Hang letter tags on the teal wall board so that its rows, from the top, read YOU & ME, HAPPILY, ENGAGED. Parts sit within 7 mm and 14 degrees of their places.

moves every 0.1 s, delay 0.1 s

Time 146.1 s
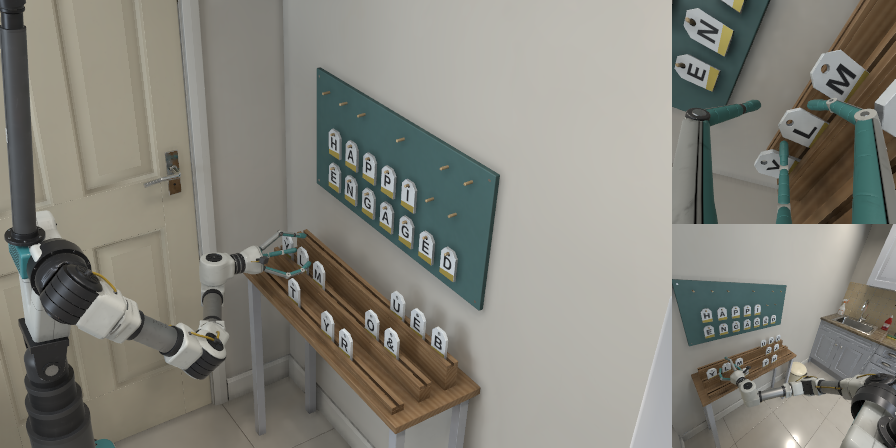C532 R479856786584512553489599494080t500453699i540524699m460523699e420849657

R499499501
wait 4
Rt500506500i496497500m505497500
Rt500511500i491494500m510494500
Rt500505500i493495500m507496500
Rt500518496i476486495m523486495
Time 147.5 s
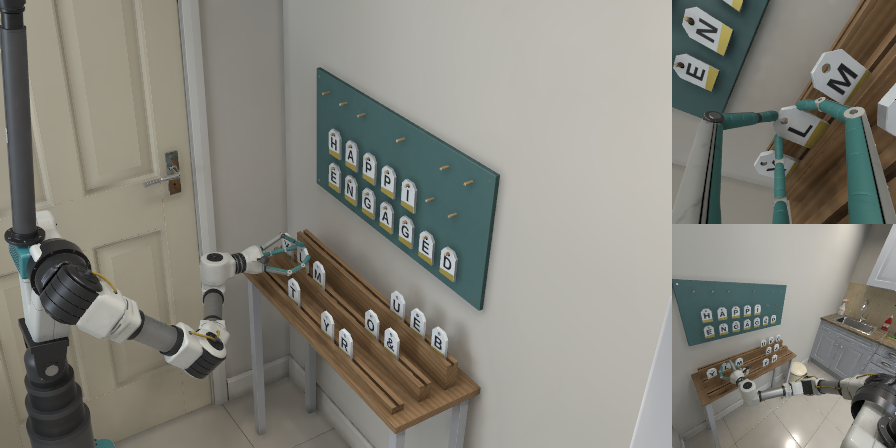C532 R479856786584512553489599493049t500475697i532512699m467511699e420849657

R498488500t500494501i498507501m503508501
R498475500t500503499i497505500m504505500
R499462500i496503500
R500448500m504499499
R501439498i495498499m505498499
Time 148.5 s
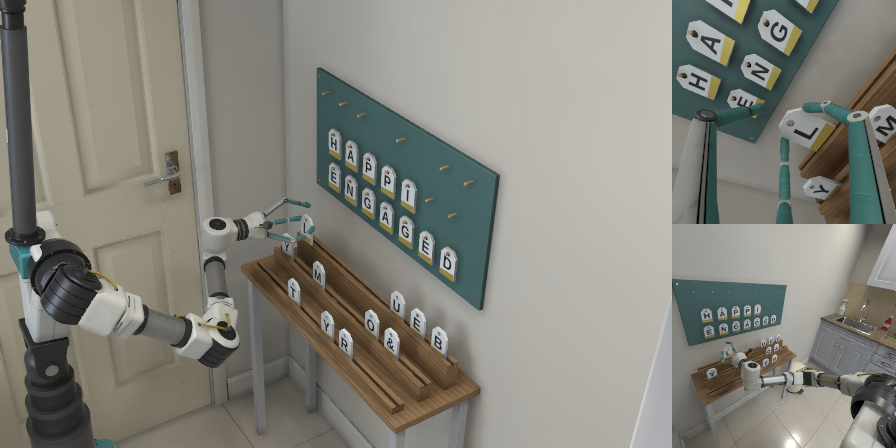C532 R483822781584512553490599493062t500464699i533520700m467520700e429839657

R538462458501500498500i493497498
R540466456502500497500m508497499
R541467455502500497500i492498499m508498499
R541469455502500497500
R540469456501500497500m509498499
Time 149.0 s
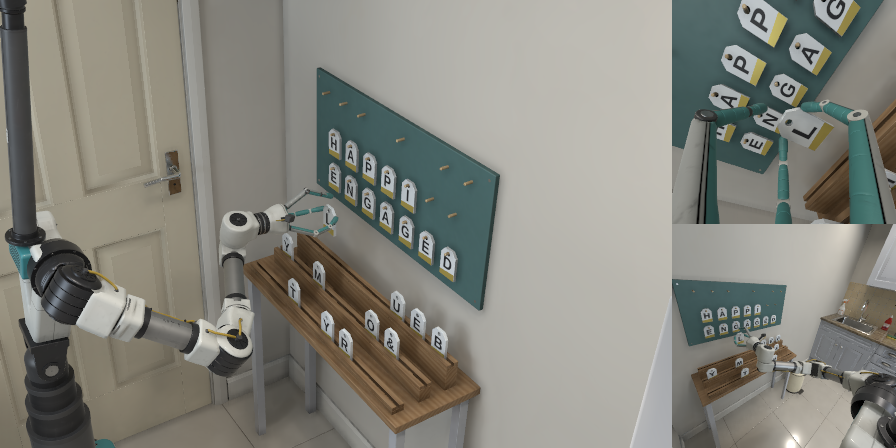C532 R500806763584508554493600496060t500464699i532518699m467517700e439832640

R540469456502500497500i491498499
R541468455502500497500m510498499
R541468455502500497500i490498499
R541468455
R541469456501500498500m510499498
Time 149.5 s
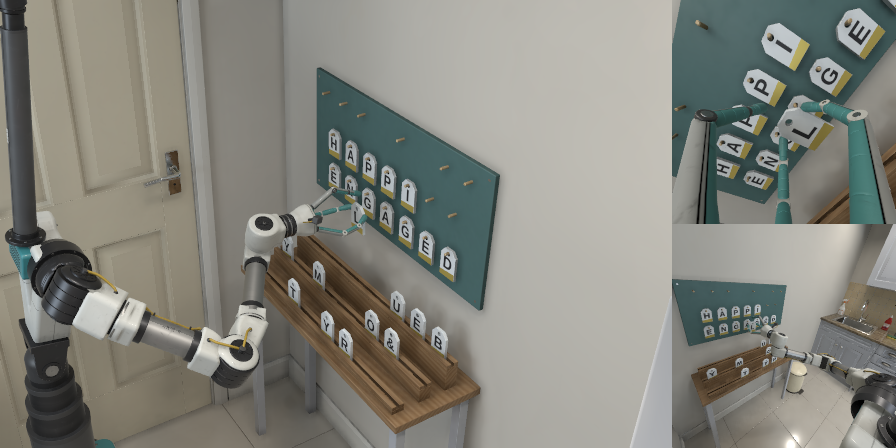C532 R519792743584503554497600498060t500464699i532518700m468517700e444824622

R541468455i489498499m511499498
R541469456
R541468455500500499500
R542469460i488498498m511499498
R544471465
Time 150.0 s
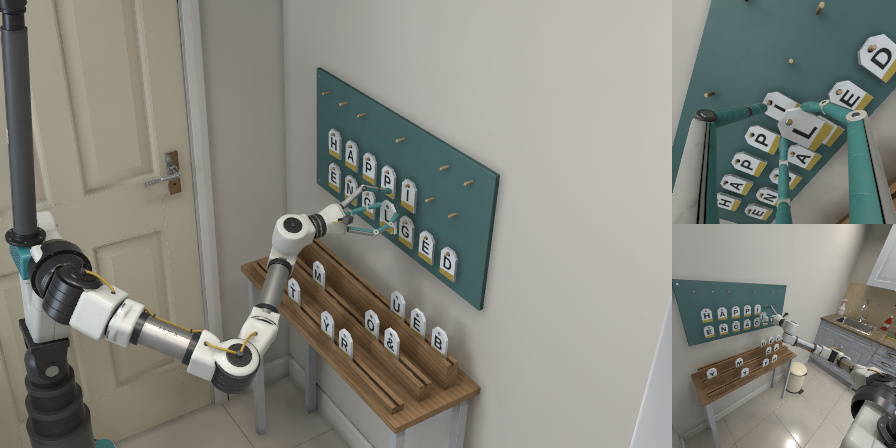C532 R538779723584501554499600499060t500464699i533518700m468518700e447814607

R541476477i487498498m512498498
R535484490m512498498
R523491500
R511496504i486498497
Rm513498498
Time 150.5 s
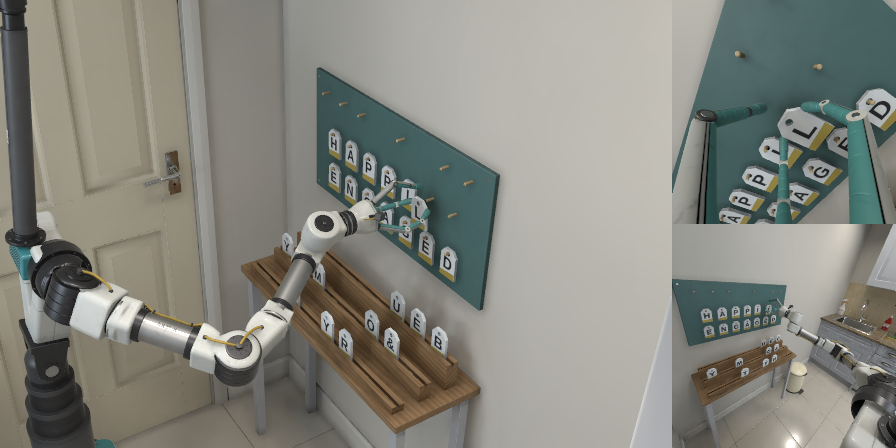C532 R556770714584501554499600499060t500464699i532518700m468518700e449805605

Ri486498497
Ri486498497
Ri485498497m514498498
R500499501t500497500i489500498m511500498
R504499503i489501498m510500498
R508499506m510500498
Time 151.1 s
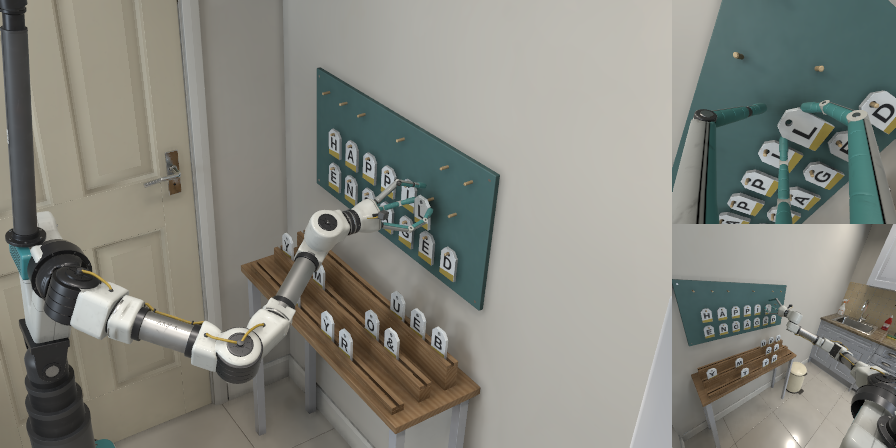C532 R557770714584501554499600499062t500462699i532519699m467519700e449805607

R511498509i490500498
R511498509
R509499508i491499498
R506500505m510499498
Ri491499498
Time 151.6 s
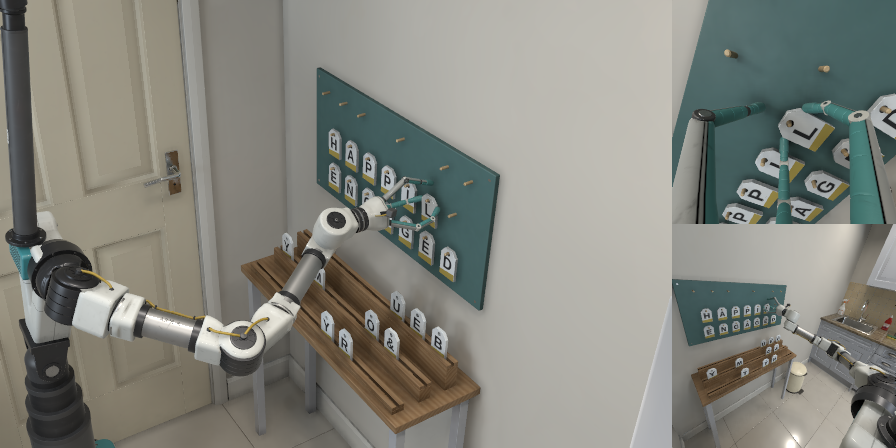C532 R562770718584501554499600499063t500462699i532520699m468519699e450804611

Rm509500498
Ri491499499
Ri492499499m508500499
hold
Rt500494500i497502500m503503500
Rt500492500i501504500m499505500
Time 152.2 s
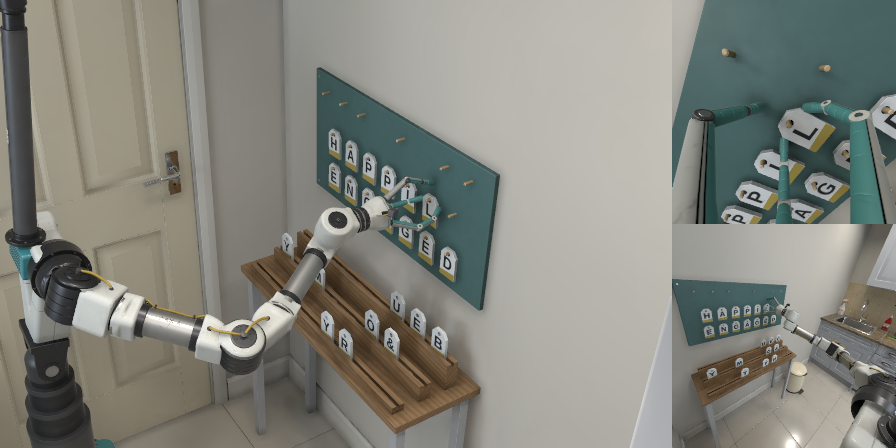C532 R563770718584501554499600499064t500460699i533520699m467519699e450804612

Rt500493500i502505500m498506500
Ri503504500m497505500
Ri504502500m496503500
Ri505500500m495499500
Ri504499500m495498500
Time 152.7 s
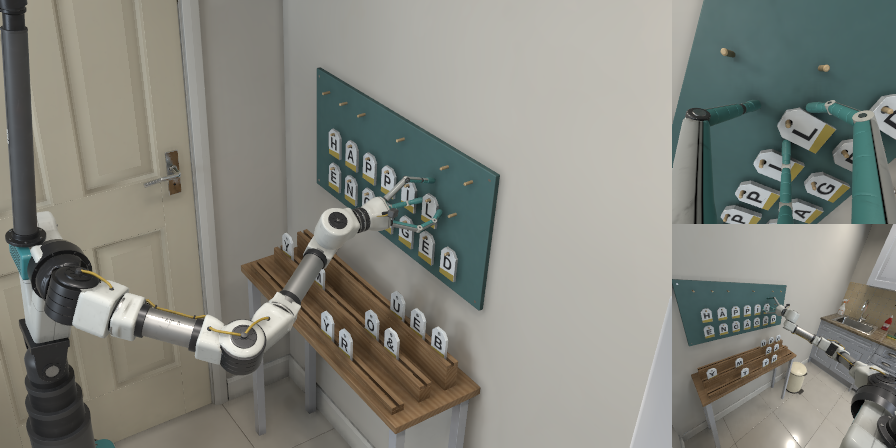C532 R563770718584501554499600499078t500454699i538524699m462525699e450804612

Rt500499500
Ri502500501
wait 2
R491498496
R483499491
R473501486
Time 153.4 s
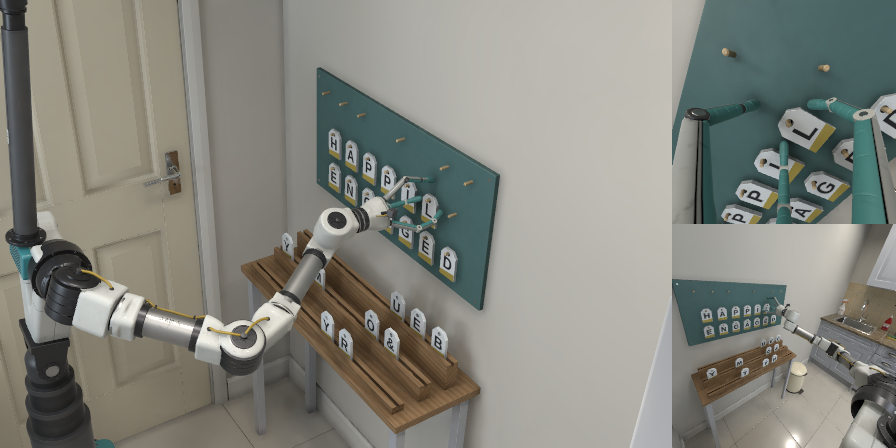C532 R561770717584501554499600499081t500453699i541524700m460524699e450805610

R466505484
R460517486
R456530490
R454543495
R455548499500500501500e481533481
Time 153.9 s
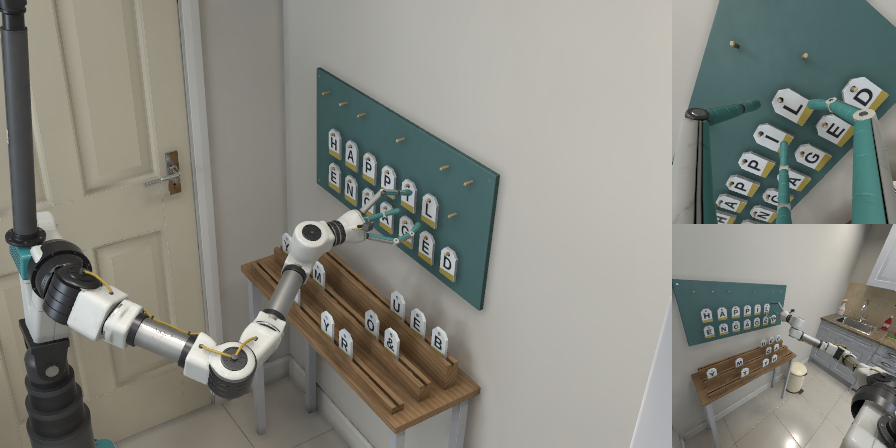C532 R544780711584501554499600499081t500453699i541524700m460524699e444812597

R456551502499500502500e481533484
R456552503499500502500
R456552503498500502500
R456552502498500503500
R457552502498500503500
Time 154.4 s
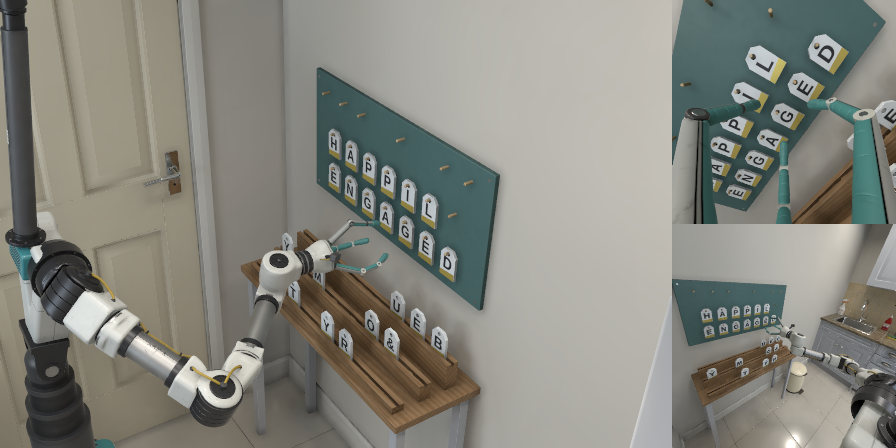C532 R525804711584505554496600497081t500453699i541524700m459524699e436825591

R457552502498500503500
R457553502498500503500
R457552502498500503500
R457553502
R458553503499500502500
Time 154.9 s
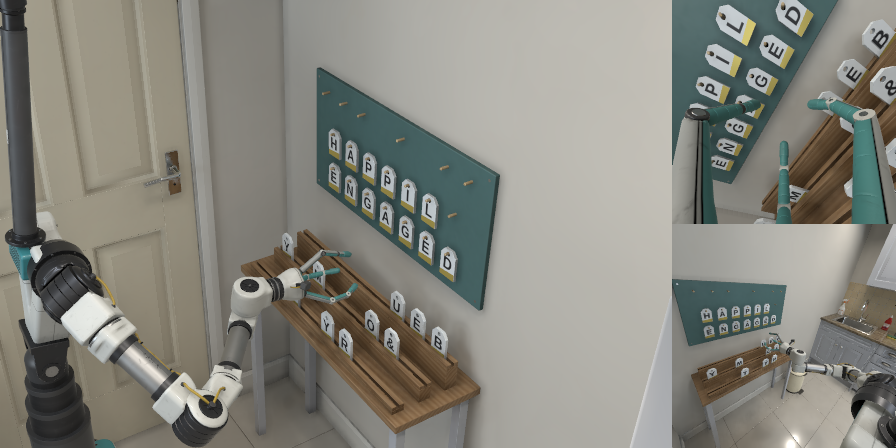C532 R508825712584510554491599495081t500453699i541524700m459524699e429834587

R461556503
R465557502499500501500
R473557501
R482553501
R490543501
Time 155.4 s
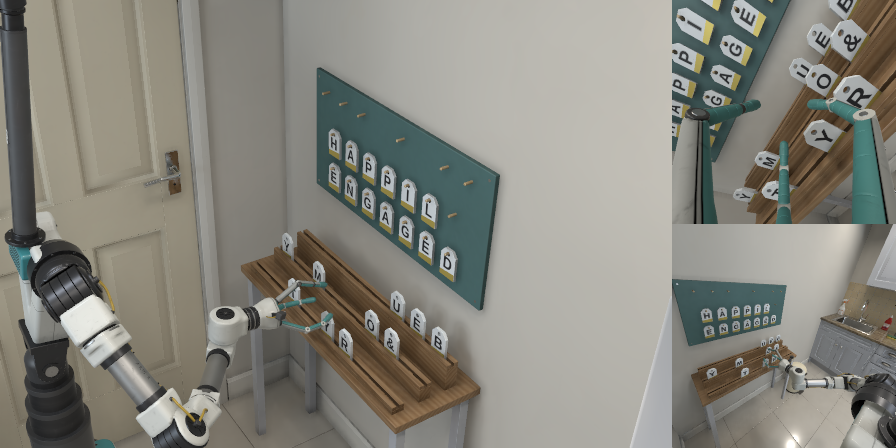C532 R494851713584512553490599494081t500453699i541524700m459524699e418845586

R495531501
R498516500
hold
hold
R499499500
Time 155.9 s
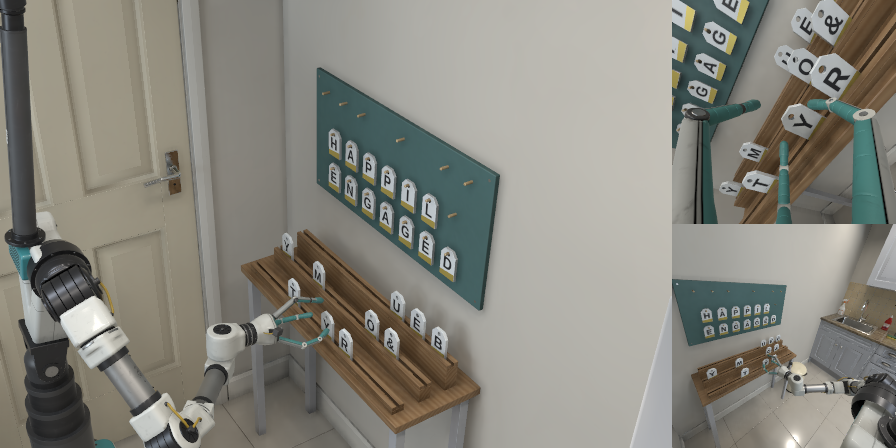C532 R492861713584512553490599493081t500453699i541524700m459524699e413850587

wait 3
R506500505
R513502509
R516503511
R514503509
R508501505
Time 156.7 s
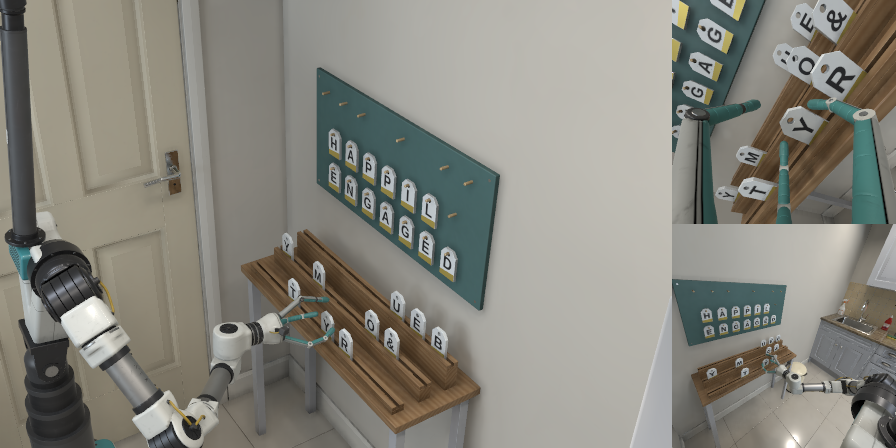C532 R497863716584512553490599493081t500453699i541524700m459524699e415851590

R503500503
hold
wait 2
Rt500506500i495497499m505497500
Rt500511500i490494499m510494500
Rt500505500i494496500m507496500
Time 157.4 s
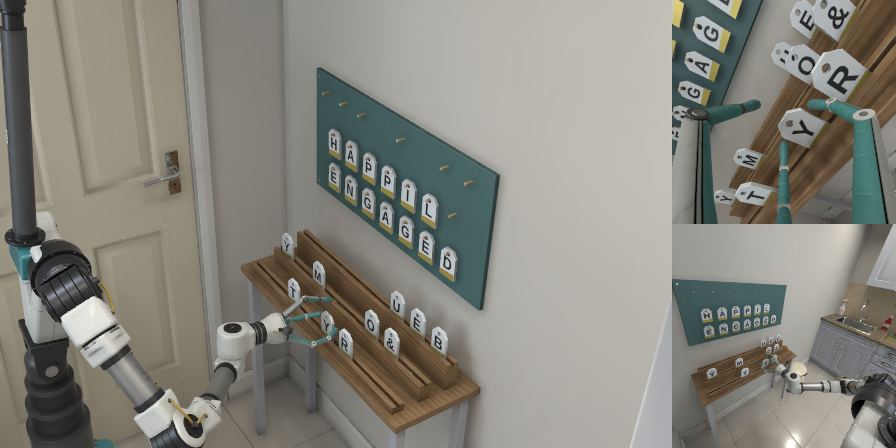C532 R498863716584512554490599493079t500454699i540523700m460523699e415851591

Rt500518496i477487495m523487495
Rt500503500i500501500m499500500
Rt500510498i484493497m515493497
Rt500494502i498503501m502503501
hold
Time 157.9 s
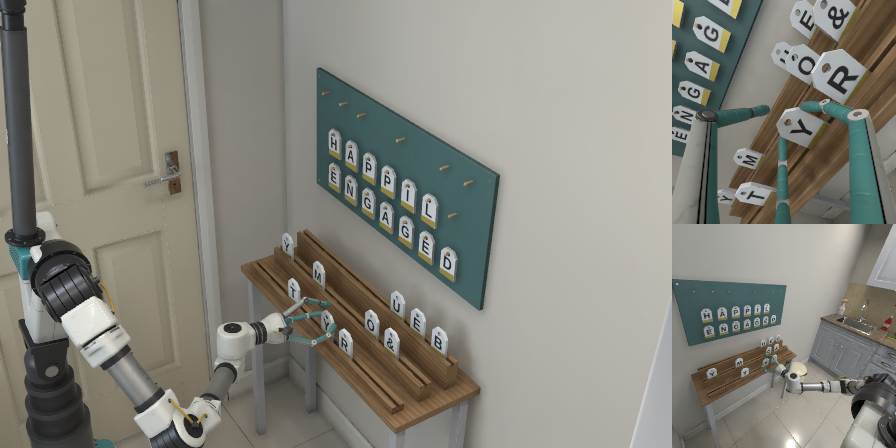C532 R498863716584512554490599493054t500471698i532516699m468515699e415851591

R498494500i497503501m503503501
R498489500m504501500
R499478500i495500500
R499466501i495499499m505500499
R499452501i495498499m505499499
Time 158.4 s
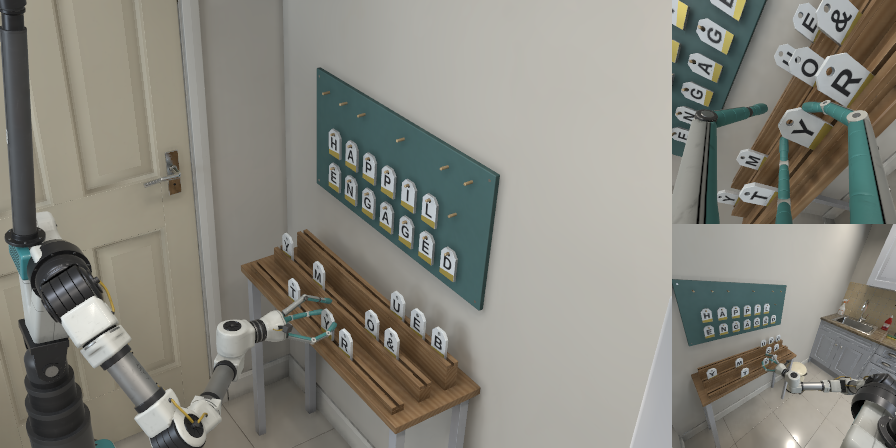C532 R498860716584512554490599493061t500465699i533520700m467519700e416850591

R498442501i494498499m506499499
R500436499i494498499m506498499
R503434499500500499500
R509435496i493498498m507498499
R517438493501501498500i493497498
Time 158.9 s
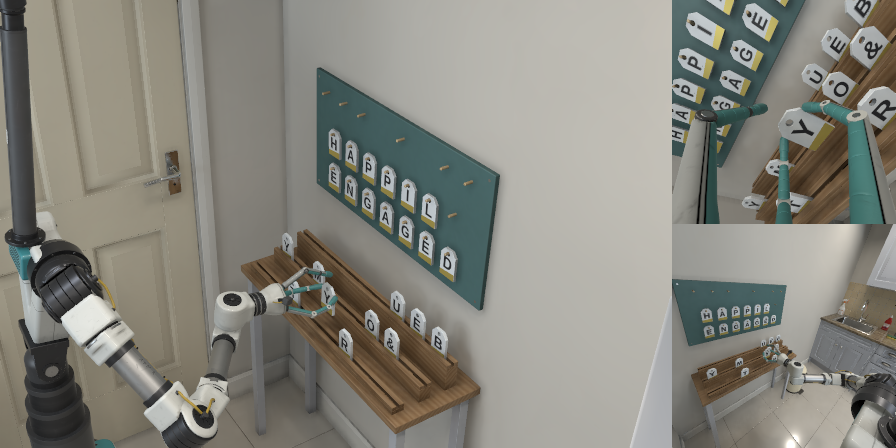C532 R499834716584512554490599493061t500465699i533519700m467519700e425840590

R526442489502501498500i493498498m508498499
R534447486502500497500i492498499
R540451484502500497500m509497499
R544455482502500497500
R545458482502500497500i491499499m509497499
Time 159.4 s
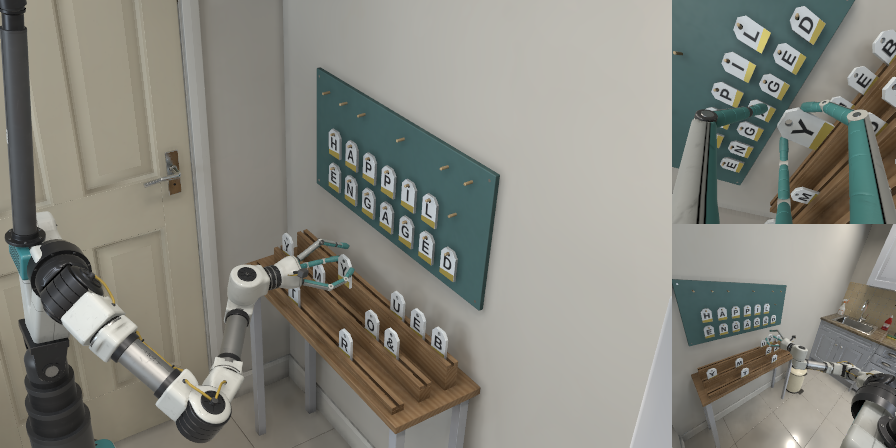C532 R513810710584508553493600496060t500465699i532518699m468518700e433828587

R547459481502500497500m510498499
R547460481502500497500i490498499
R548460480501500497500m510498498
R547460480501500497500i489498499m510498498
R547460480
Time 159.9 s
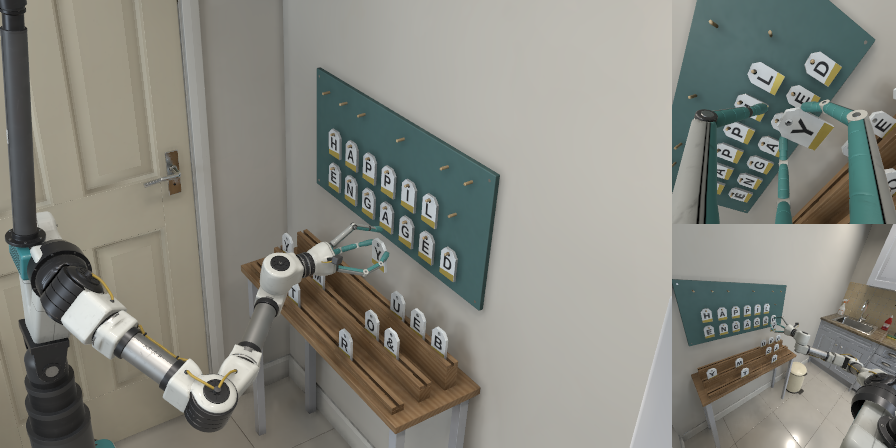C532 R532794703584503554497600498059t500465699i532518700m468518700e436820586

R547460482501500498500m511498498
R548460483i488498498
R548462485
R547466490i487498498
R541473497m512498498
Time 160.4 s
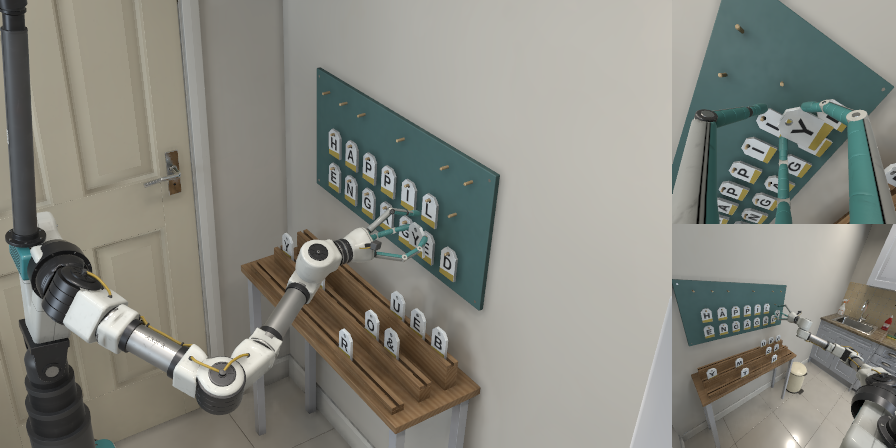C532 R557776694584501554500600499059t500465699i533518700m468517700e443806589

R533482503
R522490505i486498497
Rm512498497
R502498502
Ri486498497m513498497
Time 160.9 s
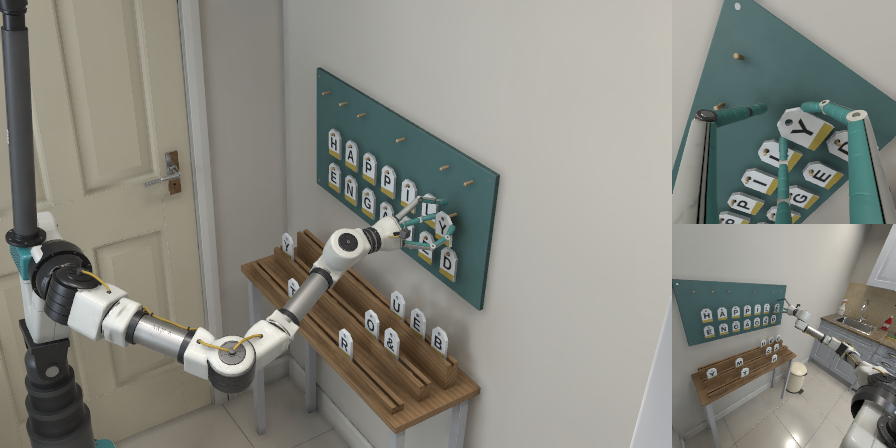C532 R569770695584501554499600499059t500465699i532518700m468518700e447802596

hold
Ri486498498m514498498
Rm515498498
R499498501t500496500i489500498m512500498
R502498503i489501498
R505499505m511500498
R509499508i489500498
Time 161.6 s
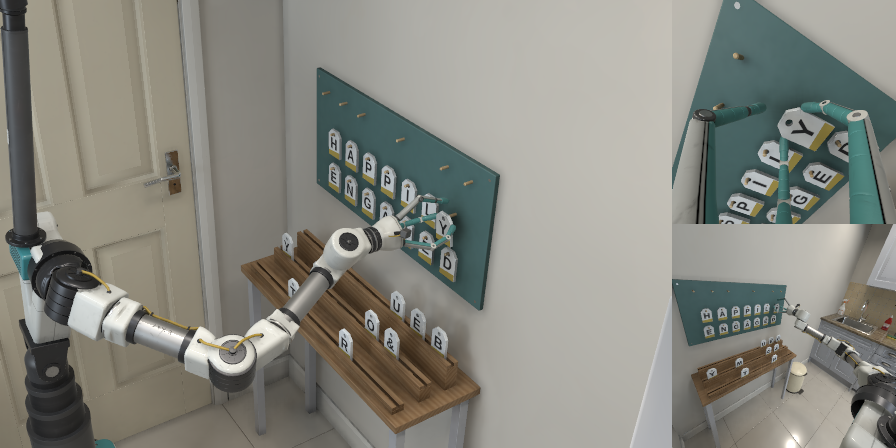C532 R569770695584501554500600499063t500461699i532519699m468519699e447802597

R511499509
R511499508i490499498m510499498
R509500507
R505500505
Ri491499499
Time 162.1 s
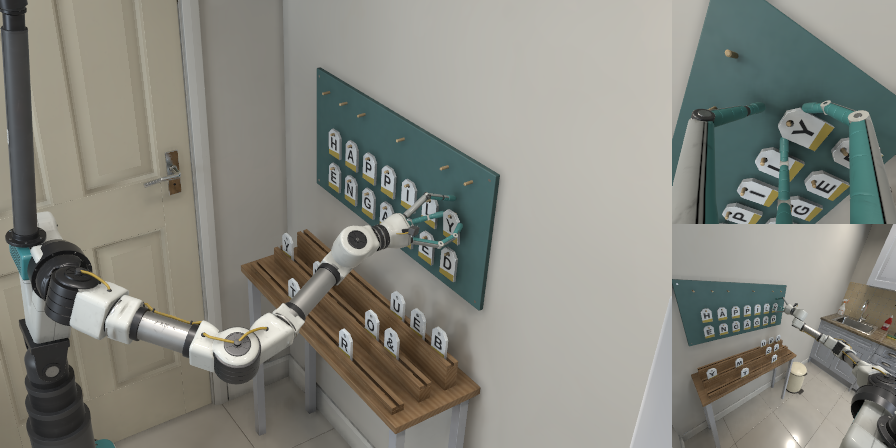C532 R574770698584501554500600499063t500461699i532520699m468519699e449801602

Rm509499499
Ri491499499
Ri491499499
Rt500497500i494501499m506501499
Rt500492500i500504499m500505500
Ri501505499m498506500
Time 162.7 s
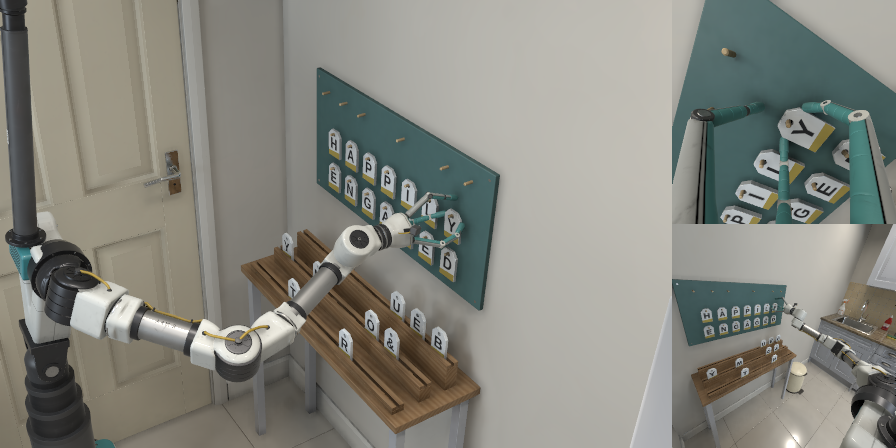C532 R575770699584501554500600499065t500459699i533519699m468519699e449801603

Ri502505500m497506500
Ri503503500m496503500
R498497500i505501501m495500501
Ri505499501m495499501
Rm497498500
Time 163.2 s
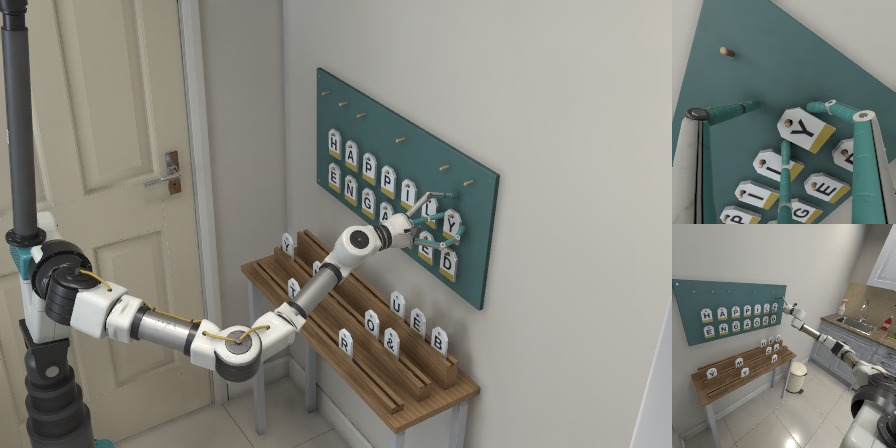C532 R575771699584501554500600499078t500453699i538525699m462525699e449801603

Ri502499500m498499500
hold
hold
R491498496
R483498491
R475499487
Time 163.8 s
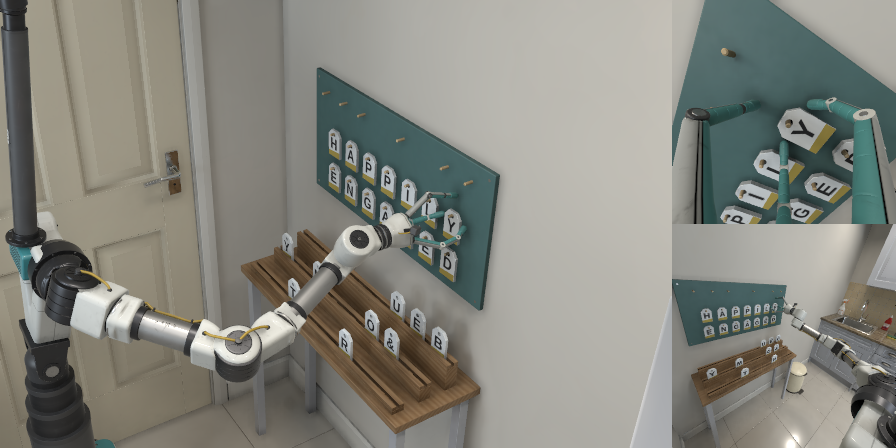C532 R574771698584501554499600499080t500453699i540523699m460524700e448801600

R469500488
R463506499
R459512512
R456519527500500500500
R455523538
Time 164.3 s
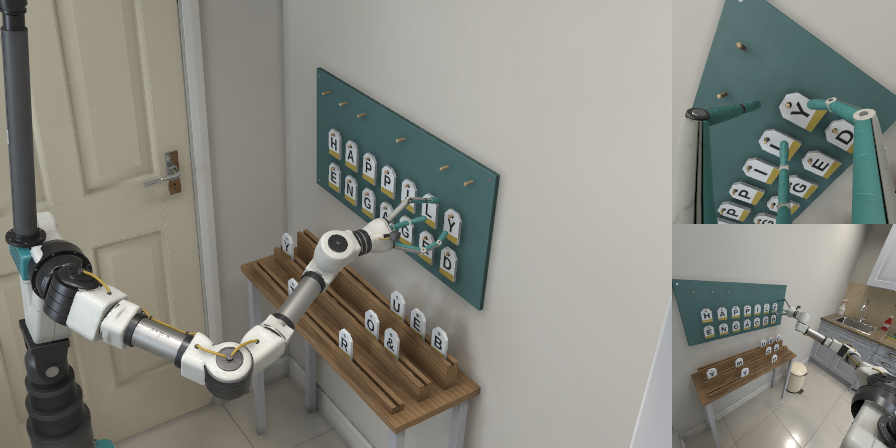C532 R559774697584501554499600499080t500453699i541523699m460524700e444807593

R455526544e497530519
R456526545500500500500e497530523
R456526546e497528525
R456526546499500501500e497526527
R456526546
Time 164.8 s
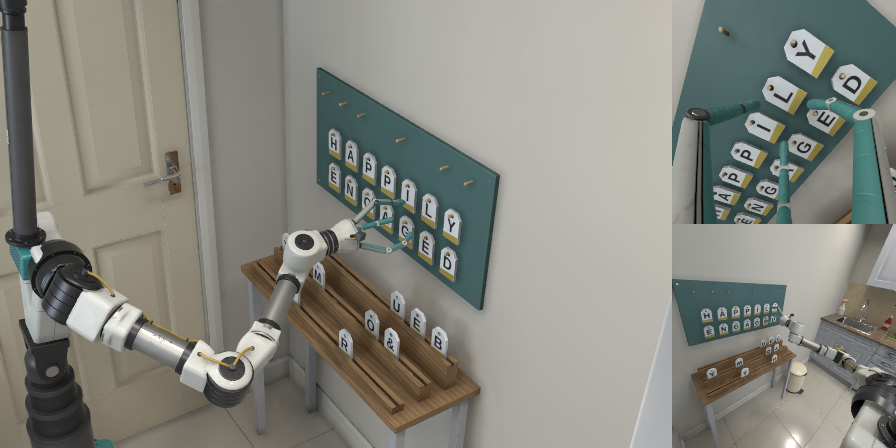C532 R542784714584501553499600499080t500453699i541523699m460524700e444817600

R457526546499500502500
R457526546499500502500
R456526546499500502500
R456526545499500502500
R456527545499500502500
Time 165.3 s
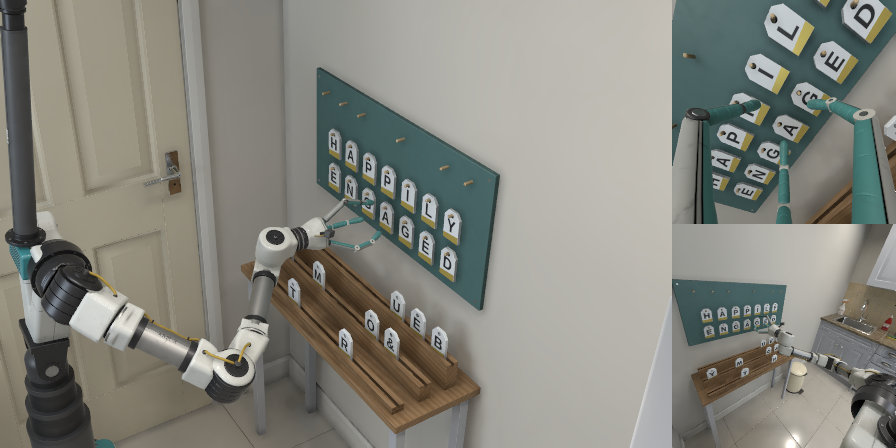C532 R523797734584504553496600498080t500453699i541523699m460524700e442827614

R457526545499500502500
R456526546498500502500
R457526546498500502500
R456526546
R456526546499499502500
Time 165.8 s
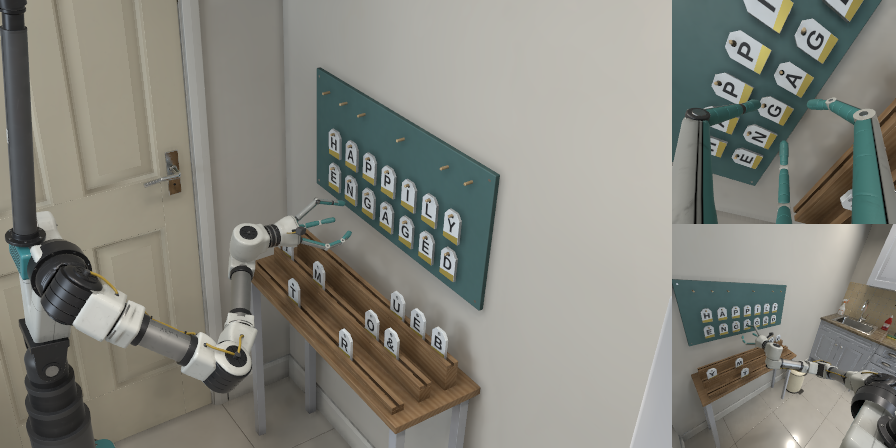C532 R505809754584508553493600496080t500453699i541523699m460524700e438835632

R456526545499499502500
R457525545499500502500
R456526546
R457526546499500501500
R456527545
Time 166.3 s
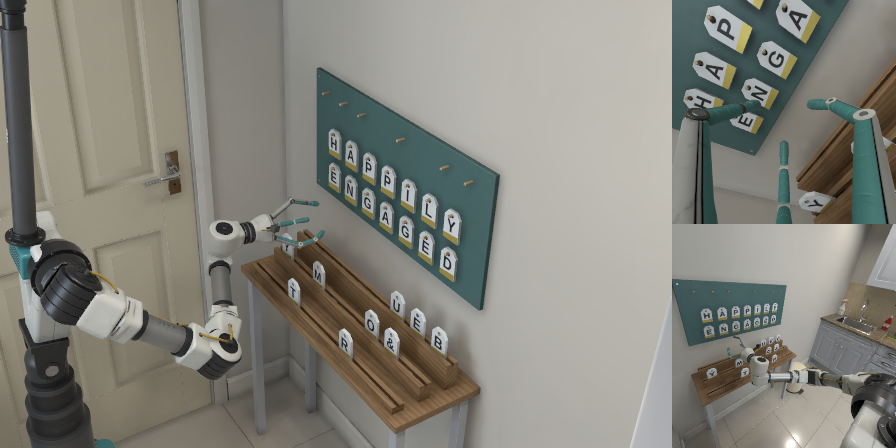C532 R484823776584511553491599494080t500453699i541523699m460524700e427843655

R457527545
R457529544
R460533542
R464538537
R473542527
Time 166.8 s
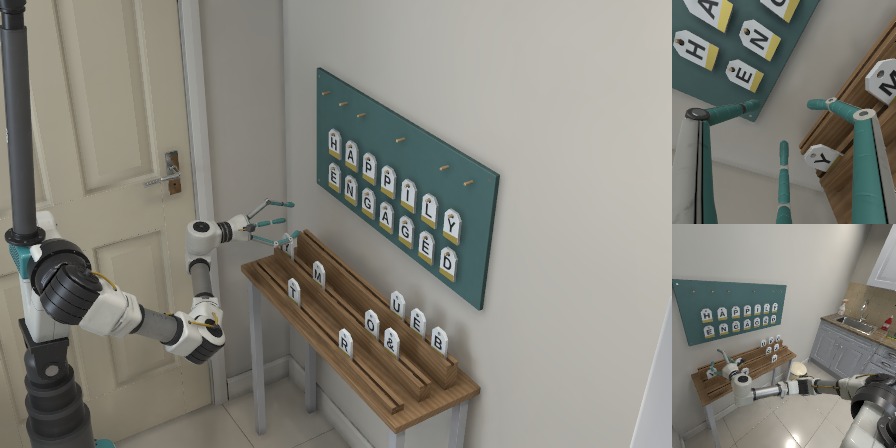C532 R468835794584512553490599494080t500453699i541523699m460524700e417846668

R482542517
R491535508
R496527503
R499515501
hold
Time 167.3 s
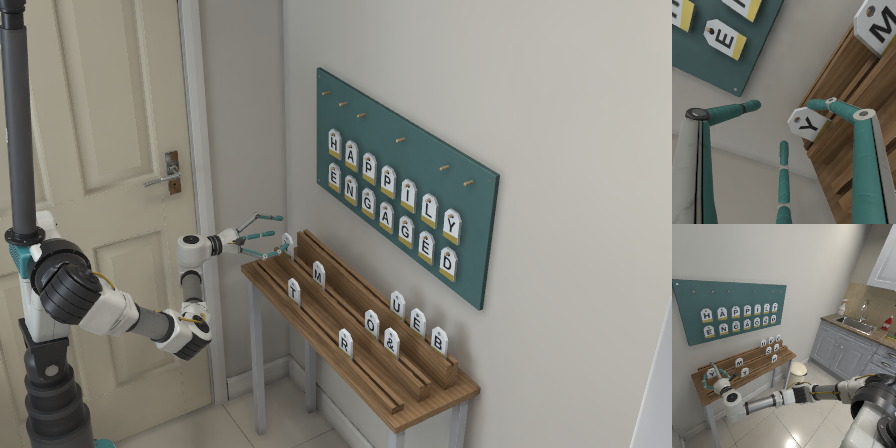C532 R460851802584512553490599494080t500453699i541523699m460524700e409849674

R499501500
hold
hold
R507502504
R514504508
R516505510
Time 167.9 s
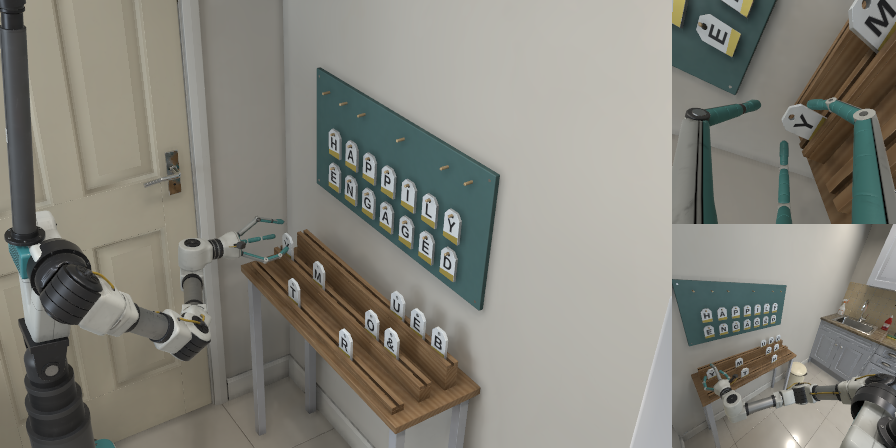C532 R462854802584512553490599494080t500453699i541523699m460524700e408849674

R513504509
hold
R502500503
hold
hold
